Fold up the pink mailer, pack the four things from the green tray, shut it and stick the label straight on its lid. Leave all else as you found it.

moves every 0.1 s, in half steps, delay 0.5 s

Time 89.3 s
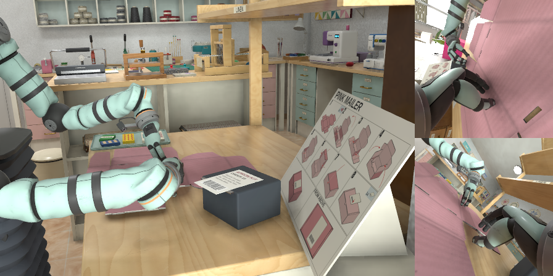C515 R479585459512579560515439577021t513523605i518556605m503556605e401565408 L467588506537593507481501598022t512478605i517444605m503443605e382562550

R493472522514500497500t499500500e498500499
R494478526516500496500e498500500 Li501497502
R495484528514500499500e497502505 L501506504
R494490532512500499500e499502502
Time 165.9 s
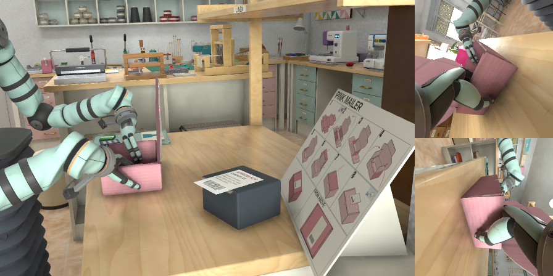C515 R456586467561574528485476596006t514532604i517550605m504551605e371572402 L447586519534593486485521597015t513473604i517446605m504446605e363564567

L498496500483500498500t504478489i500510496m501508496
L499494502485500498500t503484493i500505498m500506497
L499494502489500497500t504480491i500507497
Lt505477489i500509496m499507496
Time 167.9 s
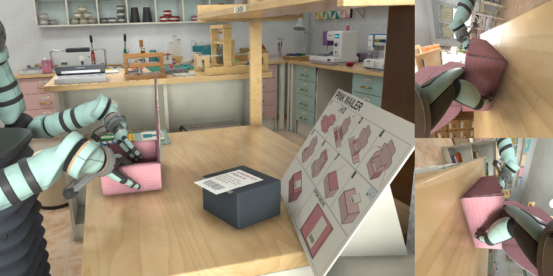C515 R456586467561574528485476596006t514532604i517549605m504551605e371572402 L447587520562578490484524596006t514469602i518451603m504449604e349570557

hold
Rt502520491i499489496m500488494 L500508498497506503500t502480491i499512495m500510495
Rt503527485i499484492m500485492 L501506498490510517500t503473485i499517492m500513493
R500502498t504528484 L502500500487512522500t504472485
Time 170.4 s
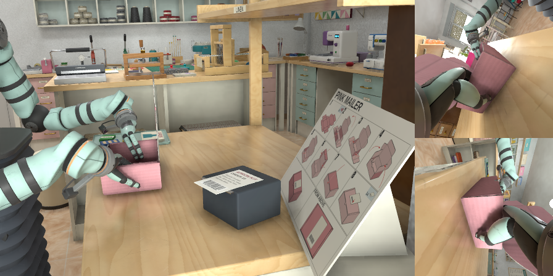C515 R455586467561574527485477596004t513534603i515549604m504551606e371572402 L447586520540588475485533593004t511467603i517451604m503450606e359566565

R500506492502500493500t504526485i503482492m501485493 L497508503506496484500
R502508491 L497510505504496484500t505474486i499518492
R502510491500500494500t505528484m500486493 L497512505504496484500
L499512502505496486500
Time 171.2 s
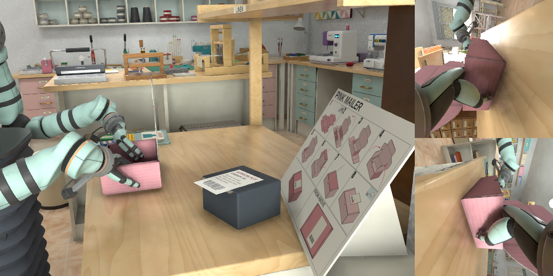C515 R455586467562574527486476596004t512534603i513550604m505551606e370572402 L447586521564576490485525596003t512466603i519451604m501448607e347571556

R503504495500498502500t501500500i499500500m500499500 L501506498503502497500t500501500i501500500m500501500
R503500497500498502500t500499500i500501500m500501500 L503500497503504497500m500499500
R502492500499496504500t500499500i499502500m500502500 L503492495502504500500t500501500i502499500m499498500
R502470500499494513500t500499500i500502500m500502500 L503474495500504508500t500501499i501498499m499498499
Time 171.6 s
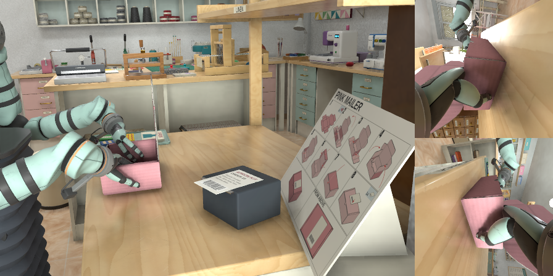C515 R455586467562574527486476596004t512534603i514550604m503552606e370572402 L447586521566575491484525595003t512466603i524452604m501448607e347571555

R501448498499494521500t500499500i499503500m500503500e555486482 L502454500500506516500t500502500i501497500m500497500
R503438487497492528500t500490500i500509500m500507499e571476472 L500444508497506521500t500510500i499490500m501493499
R504432476496490532500t500485500i501512501m500508499e586462456 L498440517496506526500t500516501i496487501m502491499
R503434464492488533500t501487500i503509501e589450443 L496442526497504528500t500512501i494490501
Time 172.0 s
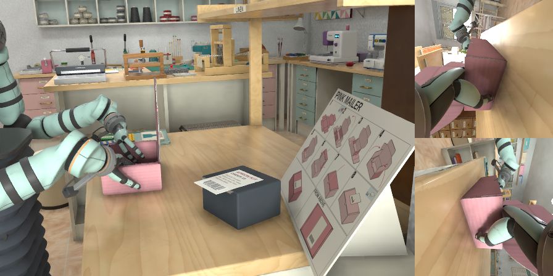C515 R455586467558577527486477596008t512531604i514551604m503553606e372572401 L448587520562577490485525596007t512468603i525450605m502447607e348571557

R503440452487484530500i503504501e585438438 L494448534497498528500i495496501
R500444442482482527500t501498501i503500500e577428436 L489460540499486523500i496500500m501499499
R496450435479480524500 L484474543502476518500
R496454433479478522500 L481482546504472516500m500501500e484486527
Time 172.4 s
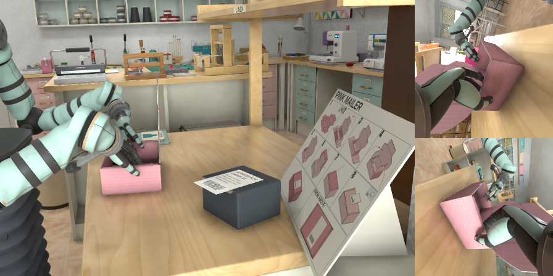C515 R456575465542586528485476596019t512526604i513557604m503558606e384569397 L448577521550585486486524596019t512474603i525444604m502442606e356567564

R497456439481478521500 L481484546503472514500
R499472461487486516500 L482484546503470514500
L483484548504470516500
L482486546504472516500
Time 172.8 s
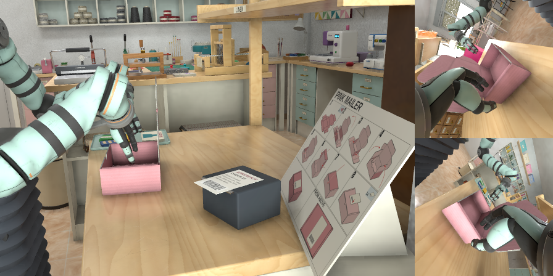C515 R456563454520596521478484596034t513516604i517563605m503563605e402556384 L446568529534593488475522594034t512484604i519437605m503437605e363559576

L483486541503474514500
L490490525502484510500
hold
R500498498 L498498500
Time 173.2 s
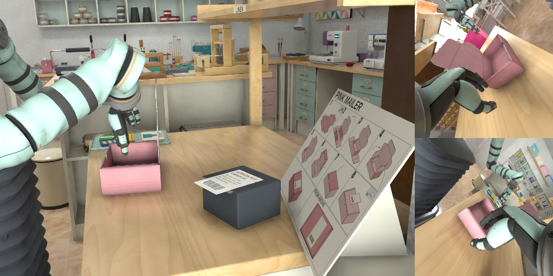C515 R455556444506599511468491594034t513516605i517563605m503563605e412540373 L441565540525597497452515586034t512484604i518438605m503437605e359555583

hold
hold
hold
hold
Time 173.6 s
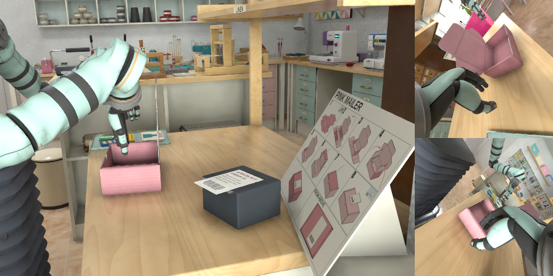C515 R455556444505599511468491594034t513516605i517563605m503563605e412540373 L439563547516599502438509578034t512484604i518438605m503438605e356550589

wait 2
L503502520499484502500t501506500i500494500m500494500e494508493
L510506541497468503500t501511500i500488500m500488500
L512506549497462503500t500516500i499484500m500484500
L511508551497462505500t500518500i499482500m500483500
L512508549497462505500t500517499i500485499m500484500
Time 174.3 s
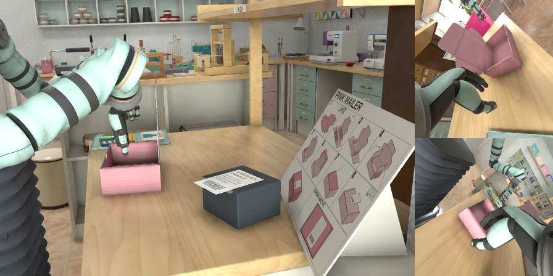C515 R455556443505599511468491594034t513516605i517563605m503563605e412540373 L438563547516599502438509578034t512484604i518438605m503438605e356550589

L512508549497462505500i500491499
L512506549499462504500i500496499e499508494
L512506549499464504500
R498498499 L512506547497464503500
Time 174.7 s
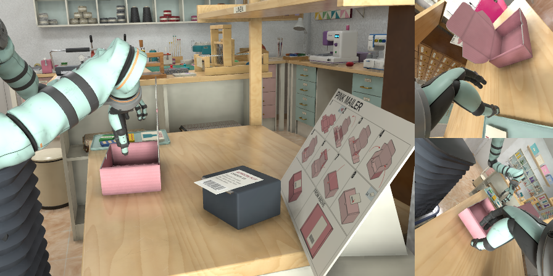C515 R455556443505599511468491594034t513516605i517563605m503563605e412540373 L441565556513599503422508562060t513496605i518424605m503424606e354551588

L512506547497462503500
L510508547499462504500
R498498500 L510508549499464504500
L512506549497464505500e515506492
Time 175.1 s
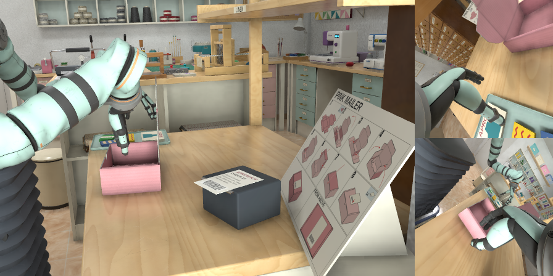C515 R455556443505599511468491594034t513516605i517563605m503563605e412540373 L444567567508600503407506537081t513510603i518412604m503411606e353551588

L511510545497464505500
L509530535499470502500
L506544525500480502500
L501530514500490502500
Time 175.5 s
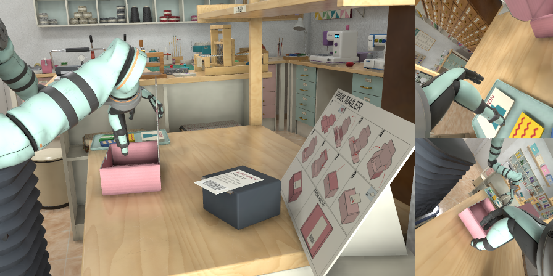C515 R455556443505599511468491594034t513516605i517563605m503563605e412540373 L446569578503600502400503509081t513510603i518411604m503411606e353552588

L499508502
hold
hold
hold
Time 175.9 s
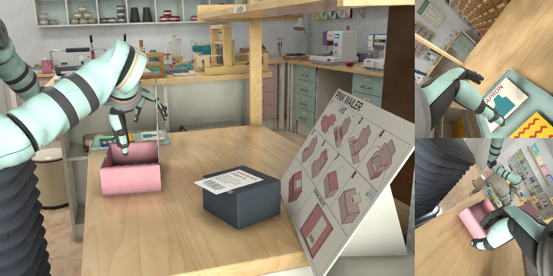C515 R455556444505599511468491594034t513516605i517563605m503563605e412540373 L449575587500600500401500484081t513510603i518411604m503411606e356553586

hold
L492520500500498498500
L488542501500496498500
L490538500
L494526500
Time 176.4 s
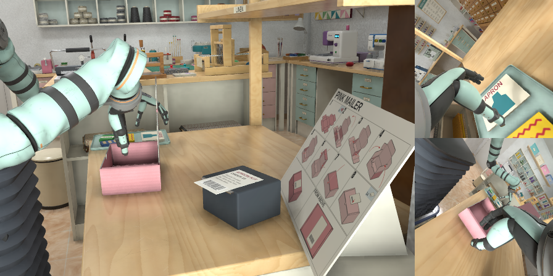C515 R455556443505599511468491594034t513516605i517563605m503563605e412540373 L449578588499600500402499482081t513510603i518411604m503411606e356554585

L491512496
L484504496
L487504499
L494506500
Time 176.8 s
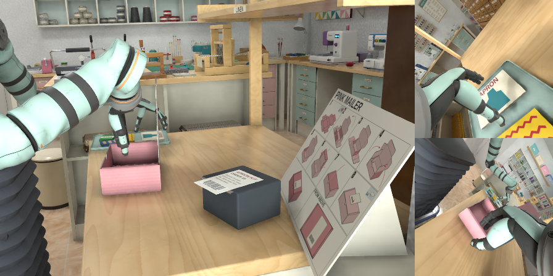C515 R455556444505599511468491594034t513516605i517563605m503563605e412540373 L448584588500600500402500480081t513510603i518411604m503411606e353556583

hold
hold
Lt500498501
hold
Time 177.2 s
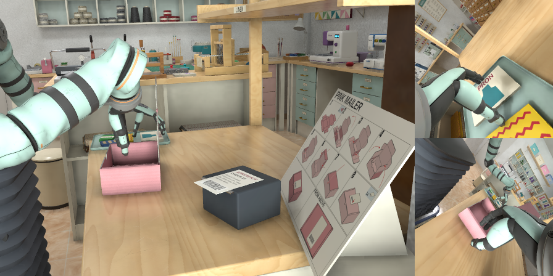C515 R455556443505599511468491594034t513516605i517563605m503563605e412540373 L446587588500600500402500480081t513510603i518411604m503410605e351557582

L498502500t500495502i500506502m500503500
Lt500490502i500509501m500508500
Lt500487502m500511500
Lm500505500
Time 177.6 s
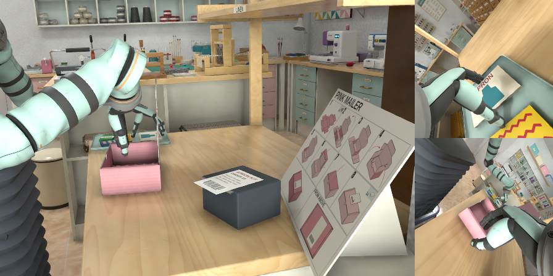C515 R455557443505599511468491594034t513516605i517563605m503563605e412540373 L445587588500600500402500480081t512512603i518411604m503410605e350557582

Lt500489502i500504500m500505500
L500506502501500498500t501492501i500503500
Lt501493502i500504501m500502500
Lt500489502i500506501m500502500
L498494499t500487502i500507501m500503500
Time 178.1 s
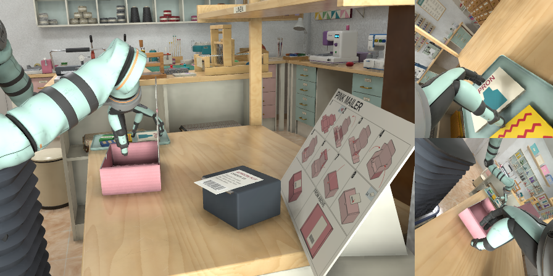C515 R455556443505599511468491594034t513516605i517563605m503563605e412540373 L445587588499600500402499480080t512511603i517419606m503418605e350557582

L498474500t500486501i500508500m500504500
L500452498t500486501i500509501m500505500
L497436488t500489500i500507500m500504500
L495428472t500506499i500495500m500499500
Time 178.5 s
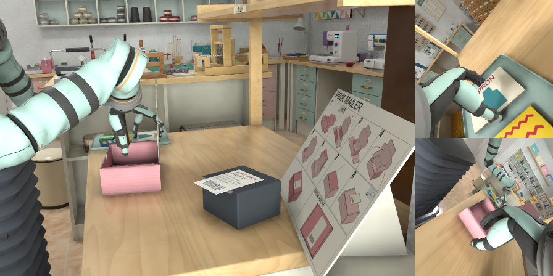C515 R455556444505599511468491594034t513516605i517563605m503563605e412540373 L445588588500600500402500480072t513505604i518421605m503420605e350557582

L492446444500502500500t500508499e517500496
L492474452e512508489
L496492483
hold
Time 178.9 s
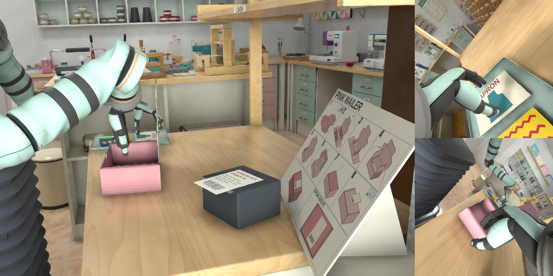C515 R455556444505599511468491594034t513516605i517563605m503563605e412540373 L445583588500600500402500480055t513493606i518428606m503424605e351556583

hold
L498506509t500505500i500496500m500496500
L497516519t500510499i500490499m500490500
L498520523t500511499i500490499m500489500
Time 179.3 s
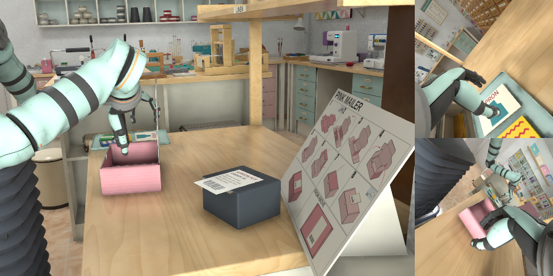C515 R455556443505599511468491594034t513516605i517563605m503563605e412540373 L444572579500600501402501481061t513497605i518423606m503423605e353556583

L498518523i500493499
L497518521
L497520519
L498522517
